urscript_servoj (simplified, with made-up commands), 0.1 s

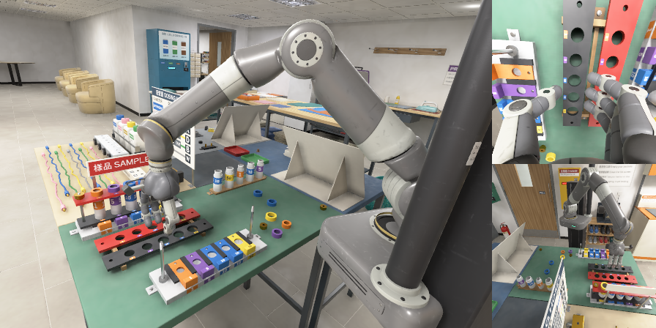R joints -58 41 0 87 -17 60 21, 399 525 887, 2 0 -100, 93 36 2, 42, tips 0 -34 176, 30 32 178, 0 32 178, -30 32 178. Torso joints 725. Base. Camera -275 549 1347, 86 -35 -37, -35 -94 8
servoj([-1.0091, 0.7237, -0.0075, 1.5105, -0.2930, 1.0424, 0.3690])
rq_move(184)
set_thumb([0.000, -0.034, 0.176])
set_index([0.030, 0.032, 0.178])
set_middle([0.000, 0.032, 0.178])
set_ring([-0.030, 0.032, 0.178])
set_torso([0.725])
set_base([0.000, 0.000, 0.0000])

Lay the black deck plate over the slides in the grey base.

servoj([-1.0081, 0.7283, -0.0072, 1.5112, -0.2913, 1.0362, 0.3705])
rq_move(183)
set_middle([0.000, 0.033, 0.178])
set_base([0.000, 0.000, -0.0005])
